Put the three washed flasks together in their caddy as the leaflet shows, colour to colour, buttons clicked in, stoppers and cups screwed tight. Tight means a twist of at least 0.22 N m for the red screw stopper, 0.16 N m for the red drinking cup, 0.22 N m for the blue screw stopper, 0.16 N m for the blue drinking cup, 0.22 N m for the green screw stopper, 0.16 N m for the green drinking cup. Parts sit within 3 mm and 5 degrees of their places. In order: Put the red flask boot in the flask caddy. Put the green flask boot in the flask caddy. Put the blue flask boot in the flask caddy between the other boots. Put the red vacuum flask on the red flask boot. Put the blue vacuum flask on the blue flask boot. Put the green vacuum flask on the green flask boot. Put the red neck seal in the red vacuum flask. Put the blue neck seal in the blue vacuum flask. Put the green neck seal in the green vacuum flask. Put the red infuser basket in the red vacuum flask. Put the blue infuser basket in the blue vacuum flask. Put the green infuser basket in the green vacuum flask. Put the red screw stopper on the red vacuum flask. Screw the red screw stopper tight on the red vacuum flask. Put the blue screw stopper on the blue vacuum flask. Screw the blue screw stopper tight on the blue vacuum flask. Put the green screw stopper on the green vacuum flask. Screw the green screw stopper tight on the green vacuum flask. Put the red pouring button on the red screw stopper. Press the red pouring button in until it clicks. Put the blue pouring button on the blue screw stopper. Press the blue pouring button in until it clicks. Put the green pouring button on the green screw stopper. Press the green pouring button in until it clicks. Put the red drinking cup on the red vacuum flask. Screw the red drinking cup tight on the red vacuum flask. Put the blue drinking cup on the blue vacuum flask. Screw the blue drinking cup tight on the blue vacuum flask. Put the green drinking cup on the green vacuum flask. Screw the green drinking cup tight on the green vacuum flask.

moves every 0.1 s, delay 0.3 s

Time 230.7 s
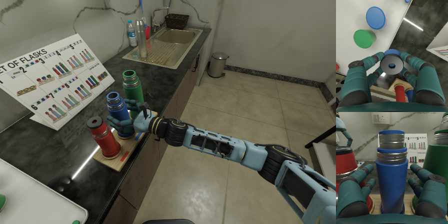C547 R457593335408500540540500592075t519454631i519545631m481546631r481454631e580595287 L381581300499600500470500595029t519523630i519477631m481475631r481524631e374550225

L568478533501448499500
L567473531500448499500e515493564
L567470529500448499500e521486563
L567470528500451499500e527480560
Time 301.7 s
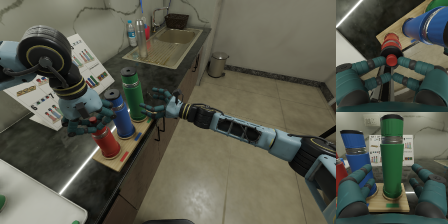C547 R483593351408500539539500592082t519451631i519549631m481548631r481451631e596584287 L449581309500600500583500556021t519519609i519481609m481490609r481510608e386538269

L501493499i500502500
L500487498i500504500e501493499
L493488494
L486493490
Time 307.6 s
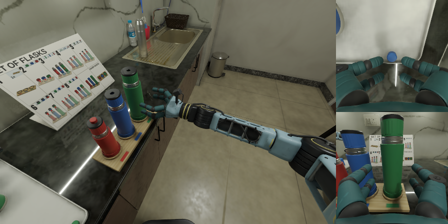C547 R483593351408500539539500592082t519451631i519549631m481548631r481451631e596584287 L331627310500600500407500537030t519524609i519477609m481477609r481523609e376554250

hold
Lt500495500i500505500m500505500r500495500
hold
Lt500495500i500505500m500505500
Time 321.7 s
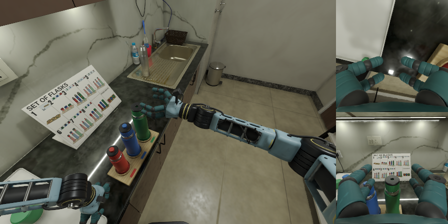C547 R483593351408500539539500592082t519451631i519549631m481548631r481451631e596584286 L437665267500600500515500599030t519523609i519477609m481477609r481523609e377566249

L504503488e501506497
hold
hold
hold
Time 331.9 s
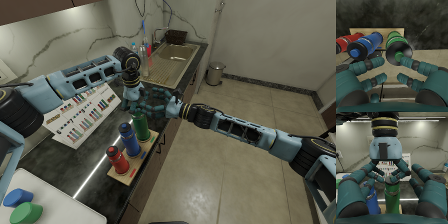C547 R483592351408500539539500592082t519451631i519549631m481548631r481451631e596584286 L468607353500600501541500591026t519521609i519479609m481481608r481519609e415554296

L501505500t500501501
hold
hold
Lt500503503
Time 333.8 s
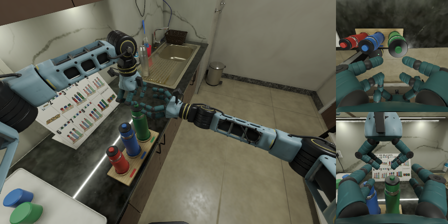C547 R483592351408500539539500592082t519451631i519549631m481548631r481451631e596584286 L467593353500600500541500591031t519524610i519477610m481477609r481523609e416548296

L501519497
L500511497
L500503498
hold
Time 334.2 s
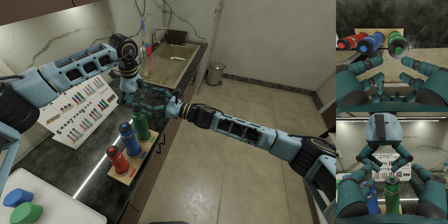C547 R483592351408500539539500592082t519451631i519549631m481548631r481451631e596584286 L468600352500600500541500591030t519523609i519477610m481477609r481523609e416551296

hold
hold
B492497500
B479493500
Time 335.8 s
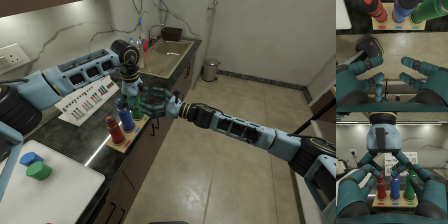C547 R482592352408500539539500592082t519451631i519549631m481548631r481451631e595584287 L468601353500600500541500591030t519523609i519477610m481477609r481523609e416552297

hold
hold
hold
hold
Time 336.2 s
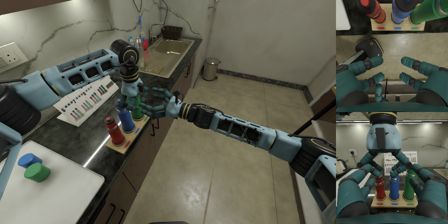C547 R483592351408500539539500592082t519451631i519549631m481548631r481451631e596584286 L468601352500600500541500591030t519523609i519477610m481477609r481523609e416551296

hold
hold
hold
L499495495
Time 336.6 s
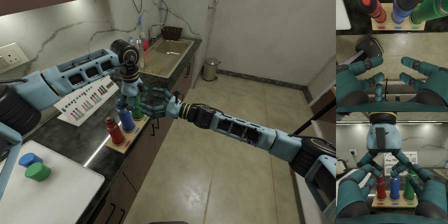C547 R483593351408500539539500592082t519451631i519549631m481548631r481451631e596584286 L468601353500600500541500591030t519523609i519477610m481477609r481523609e416551296

L497491494
L495492492
L493495490
hold
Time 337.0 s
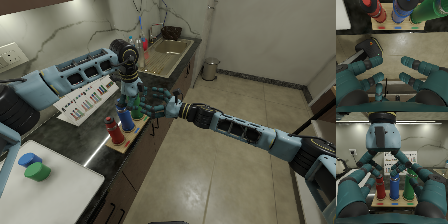C547 R483592351408500539539500592082t519451631i519549631m481548631r481451631e596584286 L467599352500600500541500591030t519523609i519477610m481477609r481523609e415551296

L497498495
hold
L500499498
hold
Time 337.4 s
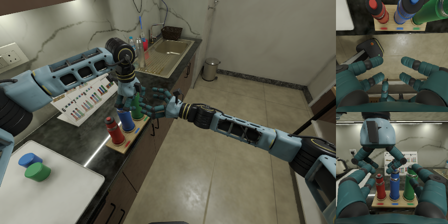C547 R483592351408500539539500592082t519451631i519549631m481548631r481451631e596584286 L466599350500600500541500591030t519523609i519477610m481477609r481523609e412551295

hold
Lt500505507i500495507m500495507r500505507
Lt500517517i500482517m500481517r500519517
Lt500531521i500466521m500466521r500534521
Lt500535515i500466516m500466516r500534516
Li500471507m500472507r500528507
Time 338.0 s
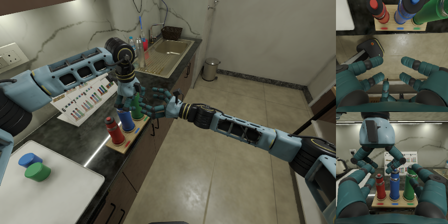C547 R483592351408500539539500592082t519451631i519549631m481548631r481451631e596584286 L466599349500600500541500591034t519526613i519475613m481475612r481525612e412551295

Li500484501
Lt500506500
Lm500497500r500503500
L499500498t500496500i500506500m500507500r500493500
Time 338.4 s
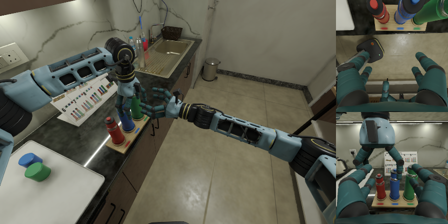C547 R483592351408500539539500592082t519451631i519549631m481548631r481451631e596584286 L466599349500600500541500591107t519562631i519438632m481439631r481561631e412551295

L493502492t500488500i500512500m500513500r500488500
L484506483i500512500r500488500
L472512470500499500500t500489500i500511500m500512500r500489500
L461517459500498500500t500489500i500511500m500512500r500489500
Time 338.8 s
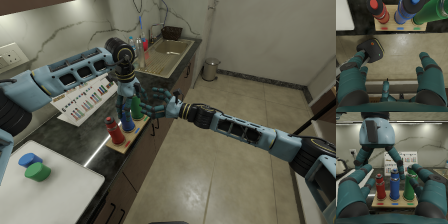C547 R483592351408500539539500592082t519451631i519549631m481548631r481451631e596584286 L465599349500600500541500591105t519561632i519439631m481440631r481560631e411551294

L454523451500497500500t500489500i500511500m500512500r500489500
L451527446500497500500t500491500i500511500m500505500r500490500
L451531444499497500500t500496500i500504500m500505500r500496500
L451532444498497500500t500497500i500504500r500496500
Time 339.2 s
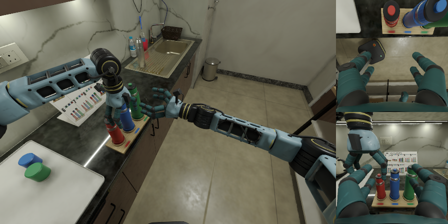C547 R483592351408500539539500592082t519451631i519549631m481548631r481451631e596584286 L451606334500600501538499592075t519545631i519454631m481456631r481546631e396554284

L452533444498496500500t500498500i500504500m500506500r500496500
L451533444499496500500i500502500m500502500r500498500
L452532443499496500500t500497500i500505500m500505500r500495500
L452531442499496501500t500500499i500500499m500499500r500501500
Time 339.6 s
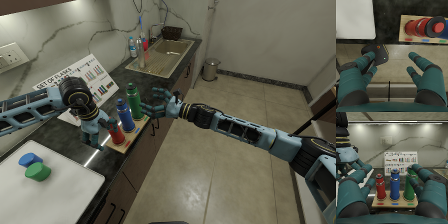C547 R483592351408500539539500592082t519451631i519549631m481548631r481451631e596584286 L433618314500600501534499594066t519541631i519459631m481460631r481541631e381557263

L453530442499496501500r500501500
L454531442499496500500t500501500i500498500
L453531444499496500500e504484434
L453531444499496500500
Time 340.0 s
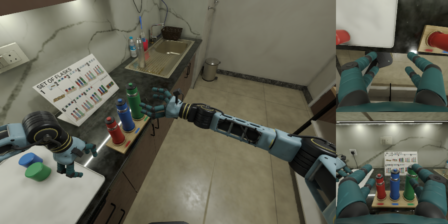C547 R483592351408500539539500592082t519451631i519549631m481548631r481451631e596584287 L416629294500600501530499595064t519540631i519460631m481460631r481540631e374554236

L457529442499496501500
L464527438500496501500
L478521436500497501500
L490515438e521477462
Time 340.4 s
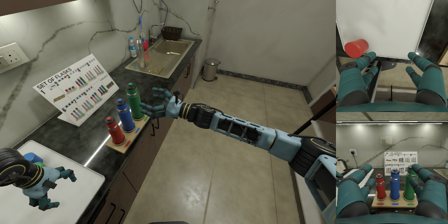C547 R483593352408500539539500592082t519451631i519549631m481548631r481451631e596584287 L401640277501600500526499597065t519541631i519459631m481459631r481541631e377548214

L500511451e517485473
L503509466
L503506482
L502502493
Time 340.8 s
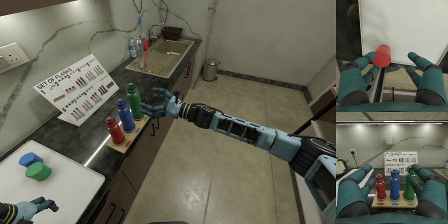C547 R483592352408500539539500592082t519451631i519549631m481548631r481451631e596584287 L395647254500600501523499597065t519540631i519459631m481459631r481541631e384539200

hold
hold
hold
hold
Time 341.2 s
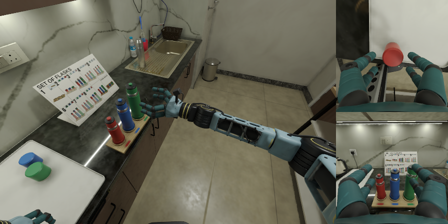C547 R483592352408500539539500592082t519451631i519549631m481548631r481451631e596584287 L396648251500600500523500597065t519540631i519459631m481459631r481541631e385538198

hold
L501512500t500495500i500505500m500505500r500496500
L501523501500499500500
L501526501m500505500r500496500
L501521500t500495500i500505500m500505500r500495500
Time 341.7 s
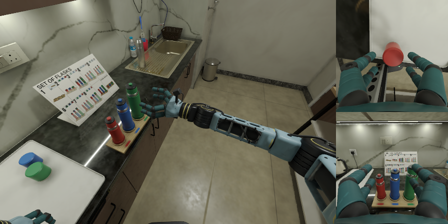C547 R483592352408500539539500592082t519451631i519549631m481548631r481451631e596584287 L396649251500600500523500597064t519540631i519459631m481460631r481541631e385539199

L501512499t500495500i500505500m500505500r500495500
Lt500495500i500505500m500505500r500495500
Lt500495500i500505500m500505500r500495500
Lt500495500i500505500m500505500r500495500
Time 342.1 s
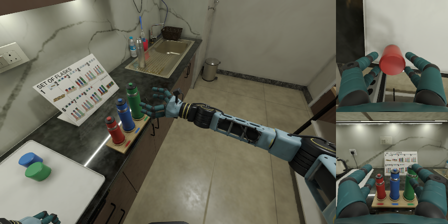C547 R483592352408500539539500592082t519451631i519549631m481548631r481451631e596584287 L396657251500600500522500598052t519533631i519465631m481466631r481535631e381543204

Lt500495500i500505500m500505500r500495500
Lt500494500i500505500m500505500r500494500
Lt500500499i500506500m500500499r500494500
L501498499t500497499i500504499m500504499r500496499
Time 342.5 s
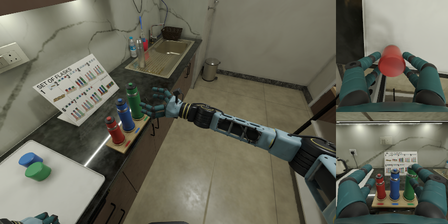C547 R483592352408500539539500592082t519451631i519549631m481548631r481451631e596584287 L396657251500600500522500598041t519528632i519471631m481471631r481530632e381543205

L501494499t500491498i500513497m500514497r500488497
L501490499t500485496i500521493m500523494r500479493
L501485499t500483495i500524492m500525492r500476492
L501482499i500524492
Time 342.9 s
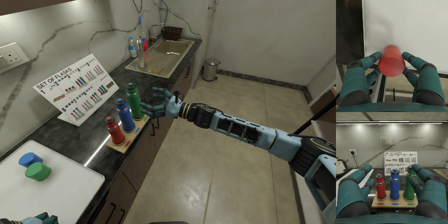C547 R483592352408500539539500592082t519451631i519549631m481548631r481451631e596584287 L396657251500600500522500598039t519527631i519472631m481471631r481528631e381543204

L501486500
hold
hold
hold
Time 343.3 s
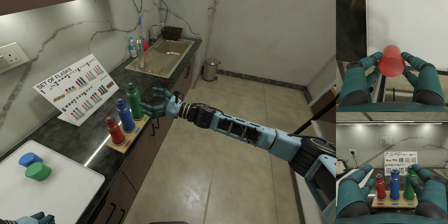C547 R483592352408500539539500592082t519451631i519549631m481548631r481451631e596584287 L396651252500600500522500598036t519525631i519473631m481472631r481527631e383540201

hold
B507502500
B518506500
B531511500
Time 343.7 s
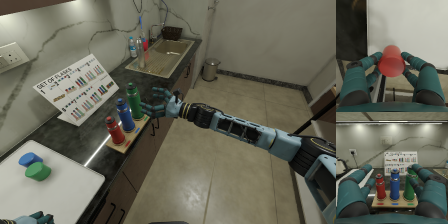C547 R483592352408500539539500592082t519451631i519549631m481548631r481451631e596584287 L396651252500600500522500598036t519525631i519473631m481472631r481527631e383540201

L499501504499500500500 B541514500
L498501505 B548516500
B550517500
B549517499
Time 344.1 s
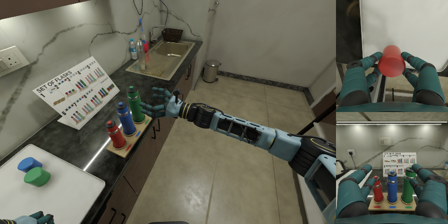C547 R483592352408500539539500592082t519451631i519549631m481548631r481451631e597584286 L396651252500600500522500598036t519525631i519473631m481472631r481527631e384540200

B545515499
B537512500
B525509500
B512504500
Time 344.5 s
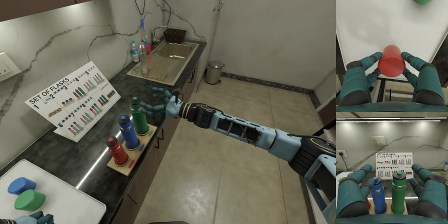C547 R483593351408500539539500592082t519451631i519549631m481548631r481451631e597584286 L396651251500600500522500598036t519525631i519473631m481472631r481527631e384540200

hold
hold
hold
hold
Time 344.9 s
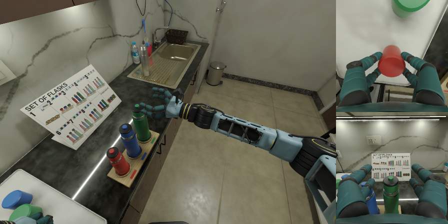C547 R483592351408500539539500592082t519451631i519549631m481548631r481451631e597584286 L396651251500600500522500598036t519525631i519473631m481472631r481527631e384539200

hold
hold
hold
hold
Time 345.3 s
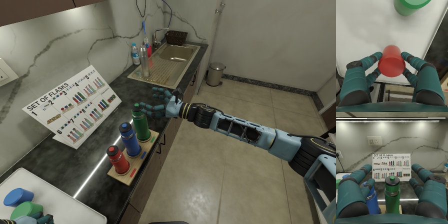C547 R483592352408500539539500592082t519451631i519549631m481548631r481451631e596584287 L396651251500600500522500598036t519525631i519473631m481472631r481527631e383540201

hold
hold
hold
R498506494t500503500i500498500m500498500r500502500 L500495508
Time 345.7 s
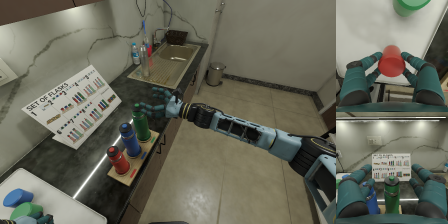C547 R483592352408500539539500592082t519451631i519549631m481548631r481451631e596584287 L396651252500600500522500598036t519525631i519473631m481472631r481527631e383540201

R496513487t500506500i500495500m500495500r500504500 L500490518500497500500
R493522478 L502484534500488500500
R491529472t500504500i500495500m500495500r500504500 L504479547500477500500
R488535468t500503500i500496500m500496500r500504500 L511471557500467500500
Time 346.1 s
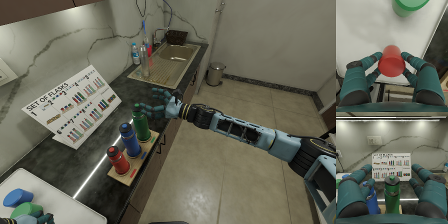C547 R482594350408500539539500592078t519453631i519548631m481547631r481453631e596586286 L396649254500600500521500598036t519525631i519473631m481472631r481527631e383540202

R487538466t500507500i500490500m500490500r500510500 L519464560501459500500t499486496i501524492m501524492r501478492e486524531
R487540465t500501500i500499500m500499500r500502500 L528458557501453501500
R487540464t500499500m500501500 L534454552500450501500
R487539464 L540451546500448500500
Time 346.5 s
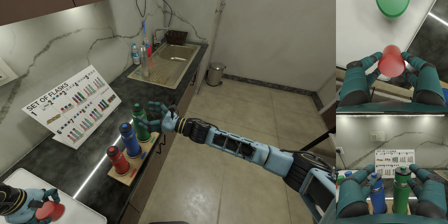C547 R478606340408500539539500592067t519459631i519542631m481541631r481458631e593597278 L399640273500600500485500599036t519525631i519473631m481472631r481527631e378547210

R487539465 L543449541500447500500
R487539465 L547448536501447500500
R487539464r500499500 L549448532501448500500
R487539464 L553451531500450499500
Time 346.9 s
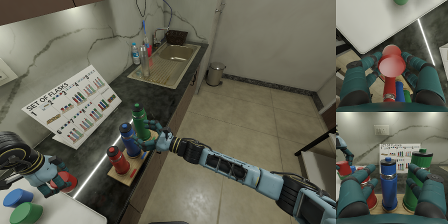C547 R473621327408500539539500592068t519458631i519542631m481542631r481458631e588608267 L412623291500600500429500570036t519526631i519473631m481472631r481526631e374552226

R487539465 L555456531500453499500e512496571
R486536467 L556469531500460499500e520495570
R485532472 L553482529500469500500e524494563
R480524482500499499500 L541496522500480500500
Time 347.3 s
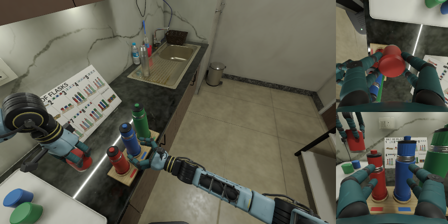C547 R468635315408499539539500592068t519458631i519542631m481542631r481458631e582616255 L429605303500600500401500514036t519526631i519473631m481472631r481526631e376553249

R474516494 L528503514501489500500
R468507505 L515505506501495499500i501524492m501524492r501478493
R465503510 L506503502
R469500511
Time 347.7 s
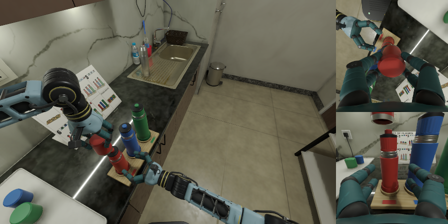C547 R460645308408500539539500592068t519458631i519542631m481542631r481458631e572619249 L444601312499600499401499484036t519526631i519473631m481472631r481526631e383552268

R477499509
R488499505
hold
hold
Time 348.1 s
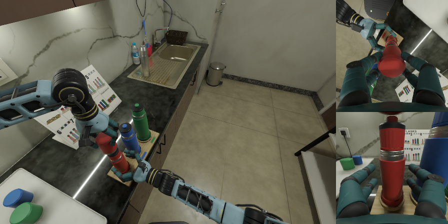C547 R448646312408500538538500592068t519458631i519542631m481542631r481458631e562619253 L446602313500600500402500483036t519526631i519473631m481472631r481526631e384552269

hold
hold
hold
hold
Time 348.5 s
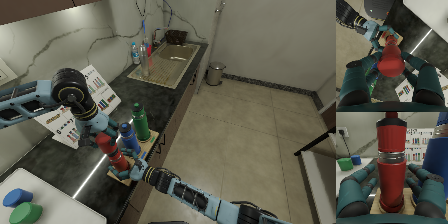C547 R448646312408500538538500592068t519458631i519542631m481542631r481458631e560619254 L446602313500600500402500483036t519526631i519473631m481472631r481526631e384552269

hold
Li501524492m501524492r501478493
Li501524492m501524492r501478493
R501499499t500505500i500495500m500496500r500504500 L501500498i501524492m501524492r501478493
R502499499m500495500 L502503498500498500500i501524492m501524492r501478493
R503498498t500506500r500504500 L503507498500497500500i501524492m501524492r501478493
Rt500505500i500495500m500495500r500505500 L503514499500496500500i501524492m501524492r501478493
